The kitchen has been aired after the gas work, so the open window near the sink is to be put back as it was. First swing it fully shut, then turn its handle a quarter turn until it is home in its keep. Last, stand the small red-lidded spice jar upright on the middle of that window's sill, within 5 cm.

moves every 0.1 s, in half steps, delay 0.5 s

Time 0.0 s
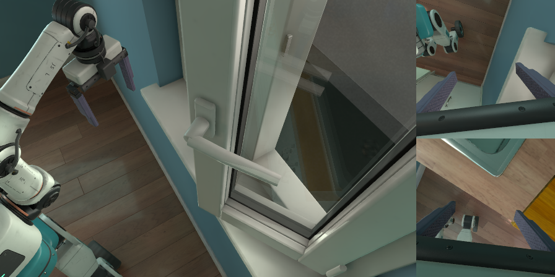C558 R411713166500600500444500417128e337658169 L437660374500600500556500583128e398623318

hold
R500496500 L500496500
R500484500e500484500 L500484500e500484500
R500468500e500466500 L500468500e500466500
R500454500e500456500 L500454500e500456500
R500446500e501454503 L500446500e502456505
R500452500e502456501 L500452500e501458503
R500458500e500458500 L500458500e500458500
R500460500e500458500 L500460500e500458500
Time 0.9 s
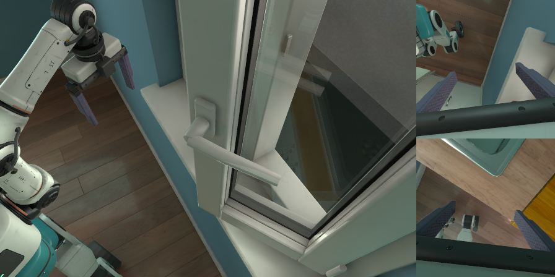C558 R411710166500600500444500417128e337657169 L437657374500600500556500583128e399622318

R500460500e500458500 L500458500e500458500
R500460500e500460500 L500460500e500458500
R500464500e499460497 L500464500e499460497
R500474500e497466496 L500476500e498462495
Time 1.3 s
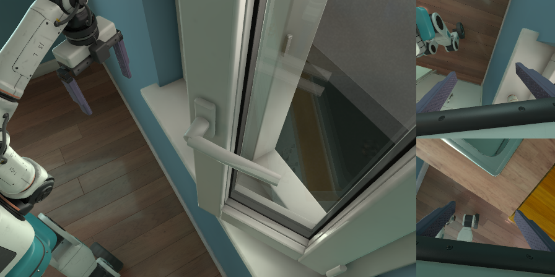C558 R411699166500600500444500417128e337647169 L437646374500600500556500583128e399613318

L500490500
hold
hold
hold
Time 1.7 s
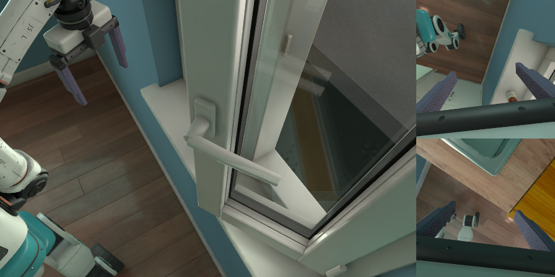C558 R411692166500600500444500417128e337638169 L437638374500600500556500583128e399603318

hold
L506490497508502493460e501504478
L514482491516504486460e503510452
L517476484524504481460e504520432
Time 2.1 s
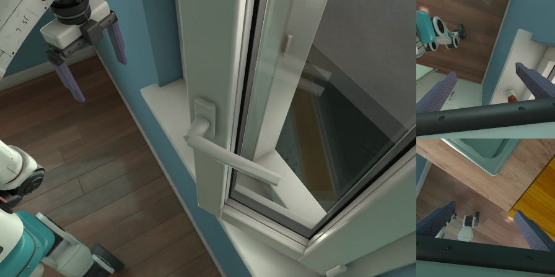C558 R411689166500600500444500417128e337634169 L437635374500600500556500583128e398599318

L519472481528504477500e505528423
L521470477529504475460e505534419
L521472477526504477460e503532431
L512484486516504488476e518526457
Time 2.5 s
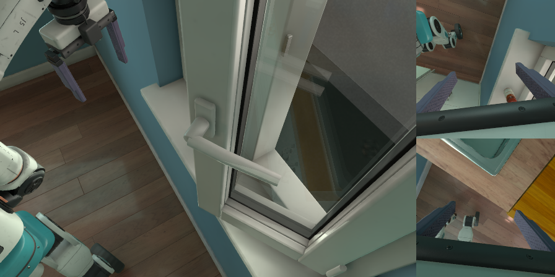C558 R411688167500600500444500417128e337634169 L438634374504600504557495582128e398599316

Le541520483
Le554520497
Le556522500
L500500500e556522505
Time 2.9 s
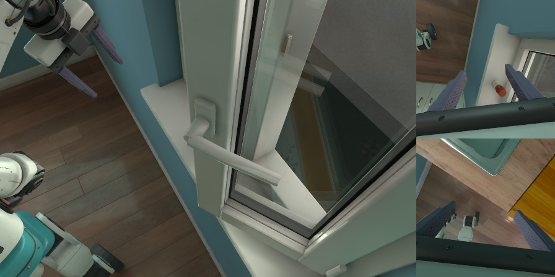C558 R411688166500600500444500417128e337634169 L443628369521595524556469577073e399605300

Le556524509
R500500500 L502500501e555524511
L508490489509502491500e530526486
L517478473521504482500
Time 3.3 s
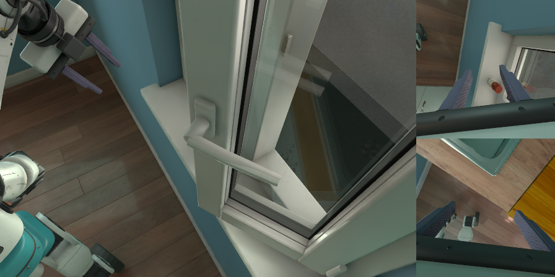C558 R411688167500600500444500417128e337634169 L443627368524593527556463575060e406610294

L519470460528504477500e495544441
L522468458529504475500e511556445
L526470455528506477500e521562452
L526472451528506477500e524566459
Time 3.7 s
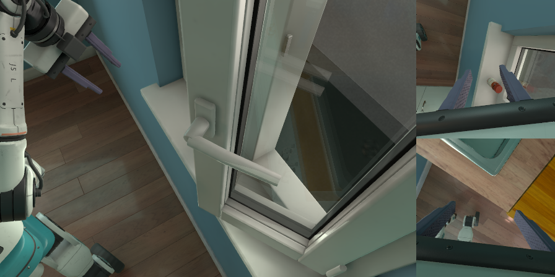C558 R411688167500600500444500417128e337634169 L444627368525593528556462574060e418615295

L526470443528506477500e525570466
L527468440528504477500e527572474
L531470437528504477500e524570476
L533470434529506475500e519574476
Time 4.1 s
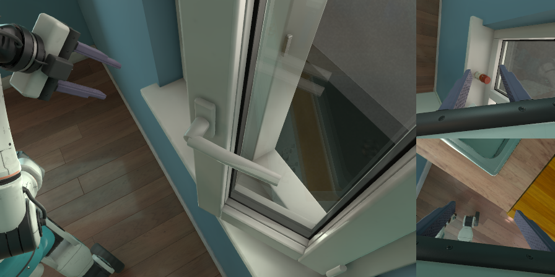C558 R411688166500600500444500417128e337634169 L448620360542579545549439562060e420624284

L532468427529506475500e518572483
L536468419528506477500e509570482
L541468415528506477500e502566483
L543468410527506476500e512564495
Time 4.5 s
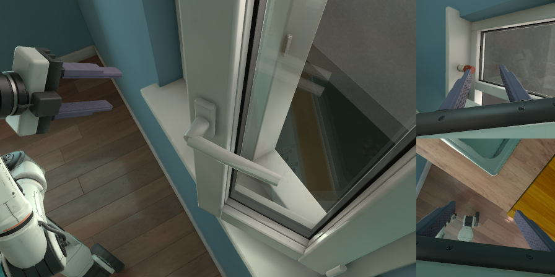C558 R411688166500600500444500417128e337634169 L454614347556558559538419544060e425640276

L546468404527506476500e515562501
L551468405528506477500e509556500
L552468406527506478500e504546500
L554470406525506479500e505536503
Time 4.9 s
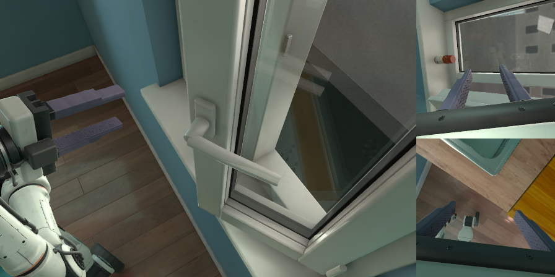C558 R411688166500600500444500417128e337634169 L462607331567533566523405523060e429656272

L549474417520506483500e504522502
L540478433516504488500e512510511
L528482456510504490500e516500513
L518490475506502494500e514498512
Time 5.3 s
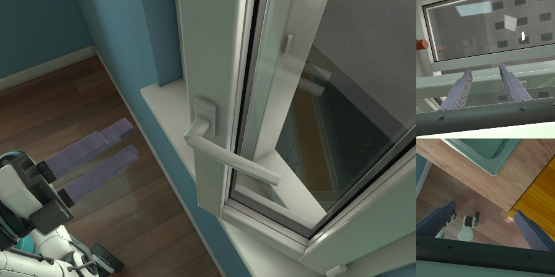C558 R411688166500600500444500417128e337633169 L472600310574506568506400502060e431669271

L509498487504502497500e508500506
Le506500506
hold
hold
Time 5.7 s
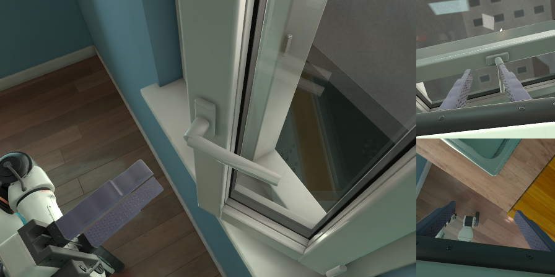C558 R411688166500600500444500417128e337634169 L482594293575488565494401488060e432674272

L518494496500500500492
L538486493
L554480492
L565476489
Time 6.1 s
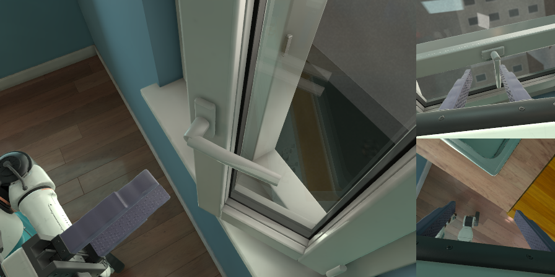C558 R411688166500600500444500417128e337634169 L484594291575485564492401486060e434674274

L572474488503502499500
L573474491
L568478500
L560480511
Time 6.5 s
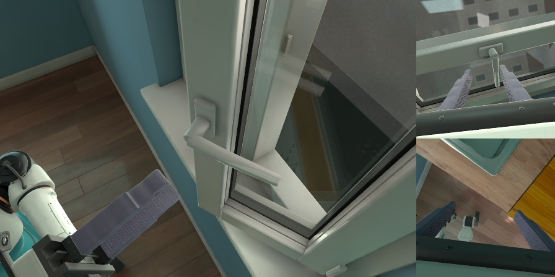C558 R411688166500600500444500417128e337633169 L489592290575485564492401486060e435672275

L552486521
L543490525501502498497
L533492524501502498497
L524494519
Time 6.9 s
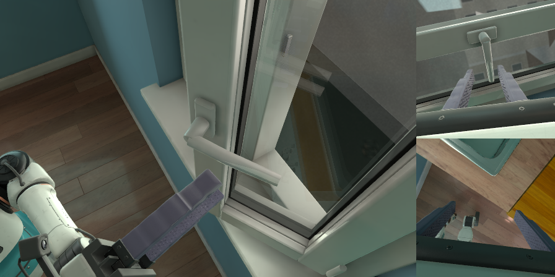C558 R411688166500600500444500417128e337633168 L504586288575484564492401485052e437664277

L512496511500500500500
Le504498509
hold
L498500499500500500460
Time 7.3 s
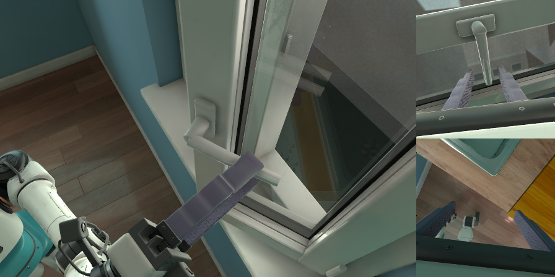C558 R411688166500600500444500417128e337633168 L515584292575484564491402485052e439658281

L500500500500500500460
L500500500500500500472
hold
hold
